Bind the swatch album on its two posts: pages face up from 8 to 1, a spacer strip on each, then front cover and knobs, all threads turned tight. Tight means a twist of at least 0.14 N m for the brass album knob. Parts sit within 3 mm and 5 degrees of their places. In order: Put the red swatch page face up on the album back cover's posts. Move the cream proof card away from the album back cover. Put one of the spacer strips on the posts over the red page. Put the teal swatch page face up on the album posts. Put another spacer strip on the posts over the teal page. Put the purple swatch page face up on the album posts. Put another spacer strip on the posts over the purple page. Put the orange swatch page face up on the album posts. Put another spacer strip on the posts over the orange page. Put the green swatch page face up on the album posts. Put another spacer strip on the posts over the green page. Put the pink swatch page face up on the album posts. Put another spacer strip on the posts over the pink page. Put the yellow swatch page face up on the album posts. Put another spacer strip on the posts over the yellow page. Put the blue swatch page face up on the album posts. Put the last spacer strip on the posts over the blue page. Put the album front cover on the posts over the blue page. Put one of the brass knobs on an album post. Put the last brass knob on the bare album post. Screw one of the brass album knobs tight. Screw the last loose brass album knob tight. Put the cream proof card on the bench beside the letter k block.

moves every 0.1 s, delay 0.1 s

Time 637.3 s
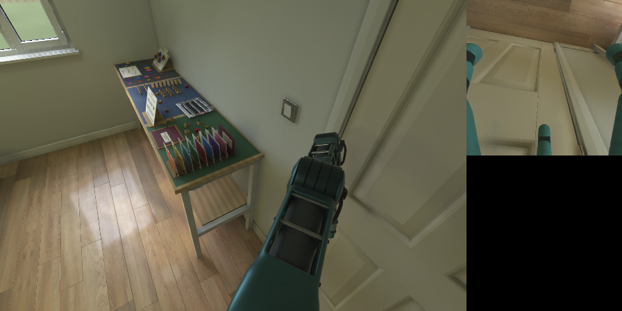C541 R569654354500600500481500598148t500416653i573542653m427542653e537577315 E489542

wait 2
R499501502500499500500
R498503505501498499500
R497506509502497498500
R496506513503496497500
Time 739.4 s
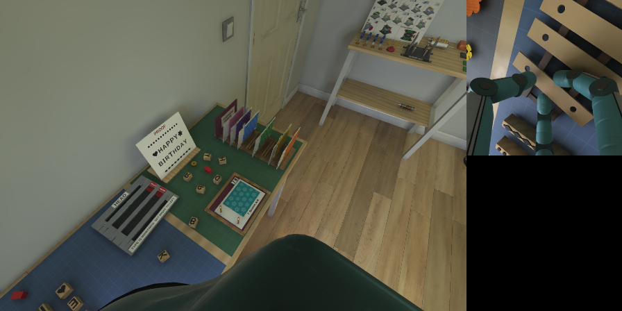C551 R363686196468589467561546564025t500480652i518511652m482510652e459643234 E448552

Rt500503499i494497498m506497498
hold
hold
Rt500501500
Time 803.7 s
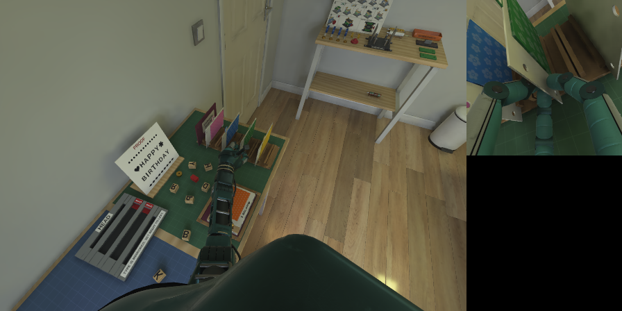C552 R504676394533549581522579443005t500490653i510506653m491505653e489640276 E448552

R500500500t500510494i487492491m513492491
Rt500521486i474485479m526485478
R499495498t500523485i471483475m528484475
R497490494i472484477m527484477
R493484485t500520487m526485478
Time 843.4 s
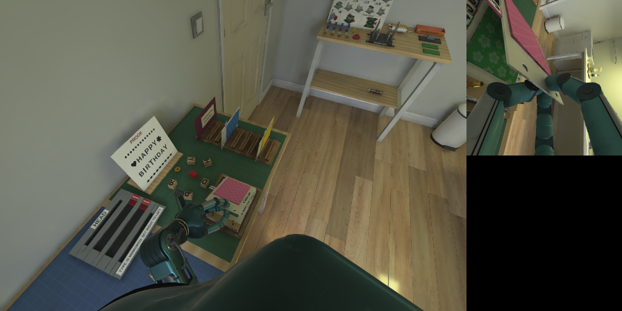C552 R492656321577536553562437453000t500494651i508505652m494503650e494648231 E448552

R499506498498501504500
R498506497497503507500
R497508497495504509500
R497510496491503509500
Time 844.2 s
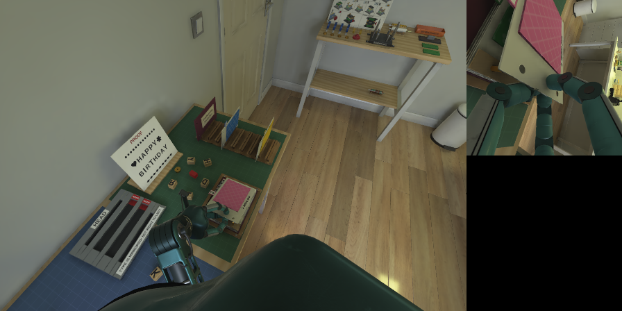C551 R491665318570559541571441463000t500494651i510506653m494503651e492649234 E448552

Ri459476461
hold
hold
R500507499497501501500
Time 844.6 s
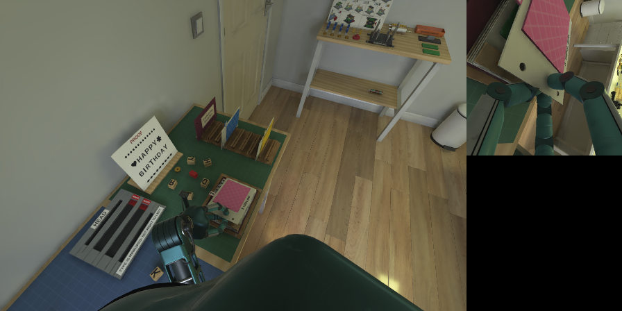C551 R491666318568561540573440467000t500494651i511506653m494503651e491649235 E448552

R500509498498501500500
R501510498499500500500
R501510498499500501500
R501512499500501501500
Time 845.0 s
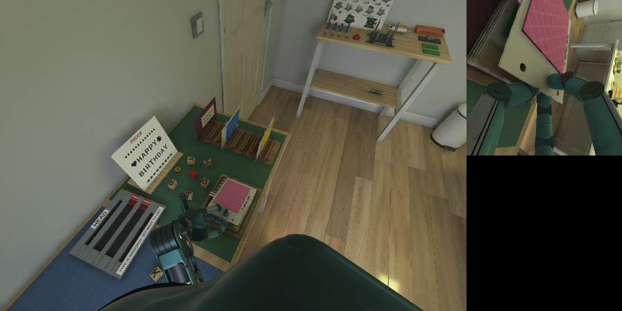C551 R491668317570557542571439464000t500494651i511506653m494503651e492649234 E448552

R500513499501501500500
R500511499
R500507499497500502500
hold
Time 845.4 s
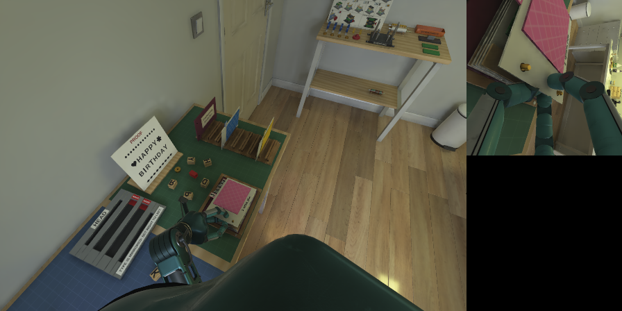C551 R491670317572553545569439460000t500494651i511506653m494503651e494648231 E448552

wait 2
R501506499497500502500
R501508499498499501500t500527479i460477463
Rt500520486i467481473m525485477
Rt500504496i485491491m508495493
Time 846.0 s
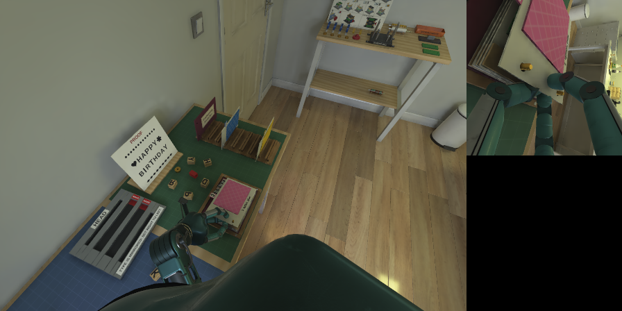C551 R491671317572551546569440460000t500494651i511506653m494503651e495648230 E448552

Rt500492501i500500499m494503501
R500504500t500490502i502501500m492505502
Rt500490503m491505502
Rt500489504m493504502
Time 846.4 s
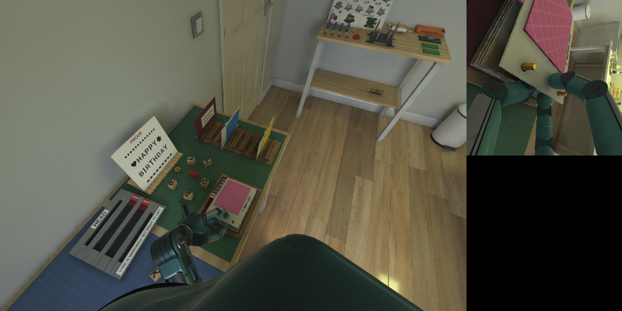C551 R491672317572553546569440461006t500492650i513507653m491505651e495648229 E448552

Rt500487504
R499503500499500500500t500487505m500500499
R498503498t500486505m502499500
R497503495t500485505m502499499
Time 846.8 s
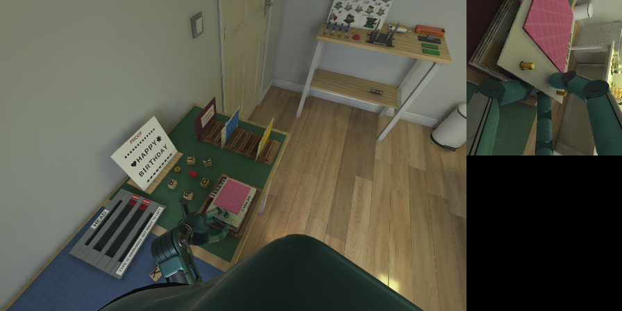C551 R491672317571554545570440461012t500490649i513508653m485509653e494648230 E448552

R495502490t500484506
R492500485t500481506i503501500m498501500
R492491484t500480505i503502500m497502500
R490482485498499500500
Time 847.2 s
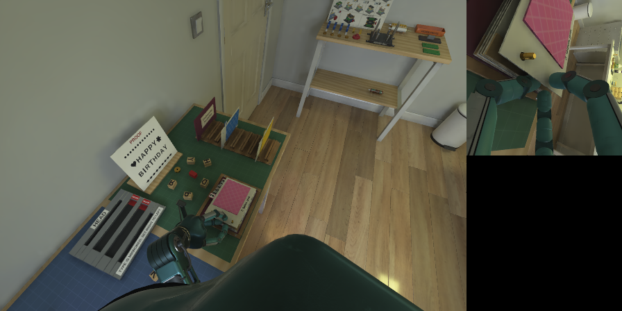C552 R489671313571554545570440461016t500484652i514508653m486508652e496648228 E448552

R473483479494494505500t500494499i506504500m494503500
R454492470489488510500t500504498
R445497465486485512500t500507498
R442499463486485512500t500506498
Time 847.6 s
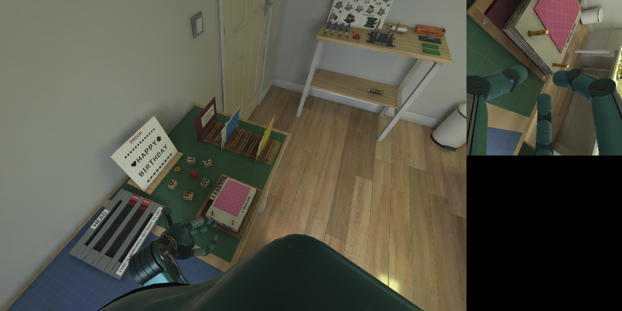C552 R478666304563562546577442473033t500469654i519511653m481511652e497648230 E448552

R441500463487485513500
R441501464488486513500
R442501463488486512500t500501500
R444501462488486512500
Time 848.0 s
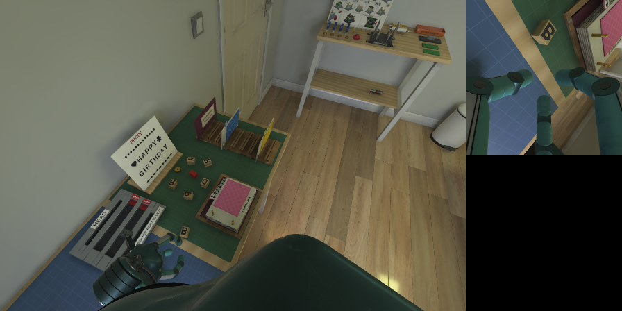C551 R453666289541580545589454501032t500475652i521512653m479512653e493649236 E448552

R444501460487486511500
R444501460486486510500
R444501459486486509500
R445502458486487509500
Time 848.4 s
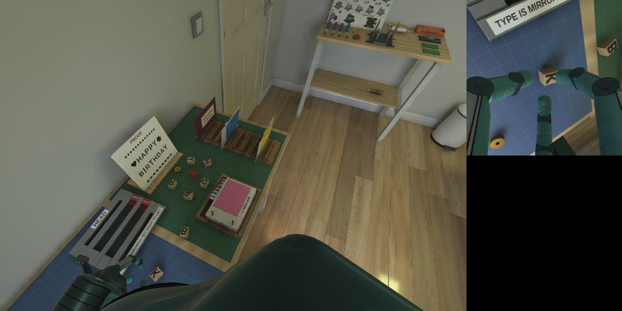C551 R430666272520591535592470526032t500476652i521512653m479512653e484649240 E448552

R446502458486487509500
R446502457485487509500
R446502456485487509500
R446501455485487508500
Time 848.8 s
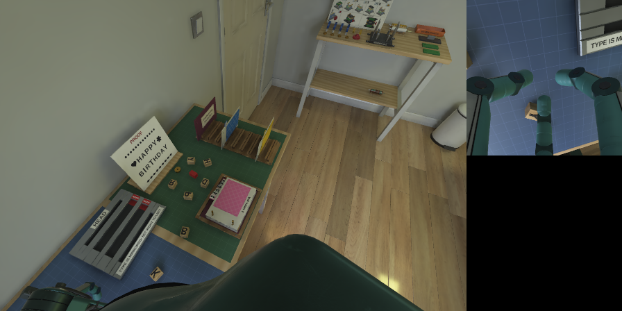C551 R407667254504598519587487547032t500476652i521512653m479512653e473647241 E448552

R447501455486487508500
R448500455486487509500
R449500453485487509500
R449499453485488509500
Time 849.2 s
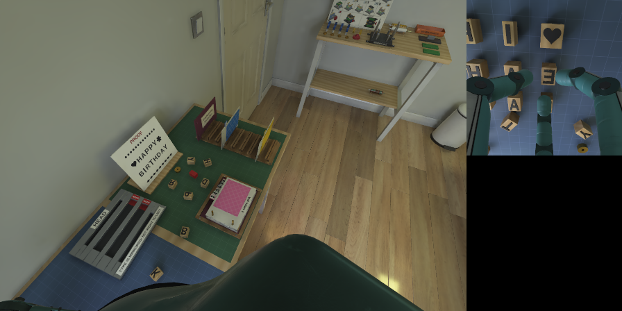C552 R385668234492600499577507564032t500476652i521512653m479512653e461644240 E448552

R450500452486488509500
R452500451486489510500
R453501449486490511500
R457501451487491511500
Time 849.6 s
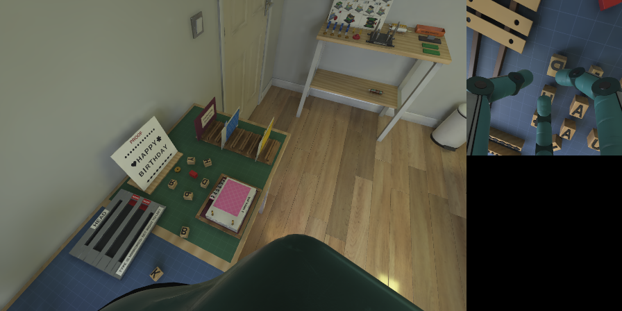C552 R365667214483596477563529572032t500476652i521512653m479512653e449638238 E448552

R468502462491494509500
R481503477494498507500
R492502490
R498501497499500502500
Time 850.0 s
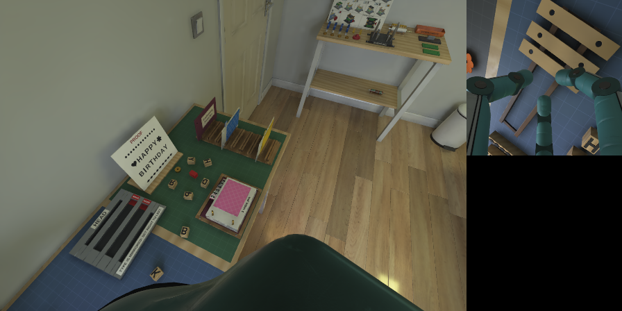C551 R351668197474589463552545573032t500476652i521512653m479512653e441633235 E448552

hold
hold
R494512496
R489522492500499500500
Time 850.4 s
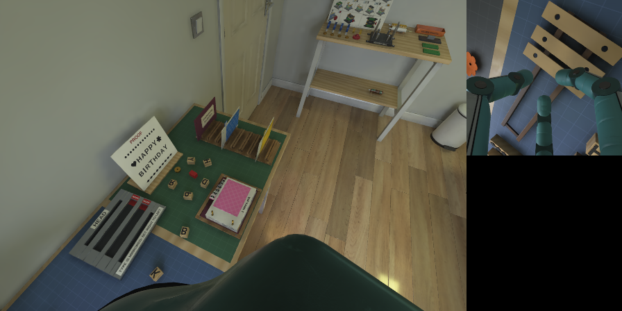C552 R351668196473588462551547572032t500476652i521512653m479512653e441633235 E448552

R491522492
R495514496
R501507497
R505502497
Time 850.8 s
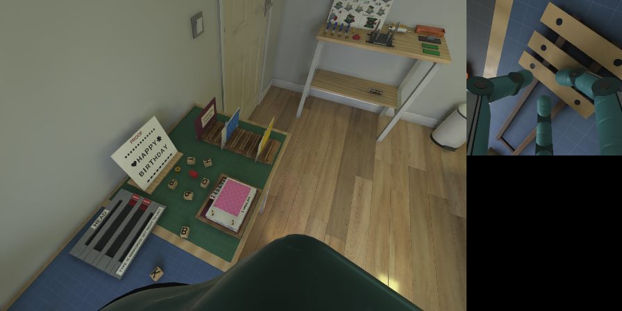C551 R348676193474588462550547573031t500476652i521512652m479512653e438631234 E448552

R508502495
R508500494
hold
R500500500
